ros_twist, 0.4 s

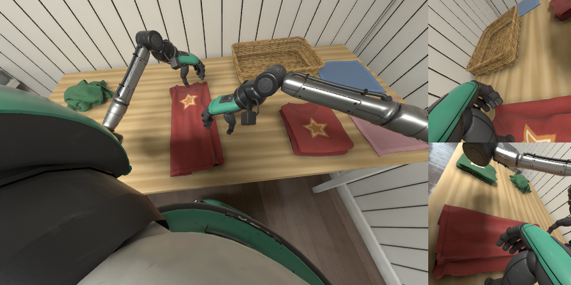R 364 157 101, -7 4 -100, -8 100 4, 58, tips 15 10 125, 21 83 125, 4 83 125, -12 83 122, -27 86 109. L 548 355 101, 9 2 -100, -89 46 -7, 56, tips 15 -11 125, 21 -82 126, 4 -83 125, -13 -83 122, -27 -85 109. Base. Head 26 54. Camera 111 32 493, 43 25 -87, 43 -90 -5

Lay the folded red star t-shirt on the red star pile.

right_twist: {linear: {x: 0.083, y: 0.051, z: 0.016}, angular: {x: -0.01, y: 0.06, z: -0.41}}
right_gripper: {position: 0.061}
right_thumb: {thumb_x: 0.000, thumb_y: -0.003, thumb_z: 0.000}
right_index: {index_x: 0.000, index_y: 0.000, index_z: 0.000}
right_middle: {middle_x: 0.000, middle_y: 0.005, middle_z: 0.000}
right_ring: {ring_x: 0.000, ring_y: 0.005, ring_z: 0.000}
right_little: {little_x: 0.000, little_y: 0.003, little_z: 0.000}
left_twist: {linear: {x: -0.134, y: 0.025, z: 0.016}, angular: {x: -0.12, y: 0.05, z: 0.43}}
left_gripper: {position: 0.061}
left_thumb: {thumb_x: 0.000, thumb_y: 0.006, thumb_z: 0.000}
left_index: {index_x: 0.001, index_y: -0.007, index_z: 0.000}
left_middle: {middle_x: 0.000, middle_y: -0.006, middle_z: 0.000}
left_ring: {ring_x: 0.000, ring_y: -0.006, ring_z: 0.000}
left_little: {little_x: 0.000, little_y: 0.000, little_z: 0.000}
cmd_vel: {linear: {x: 0.000, y: 0.000}, angular: {z: 0.000}}
head: {pan: 0.00, tilt: 0.00}
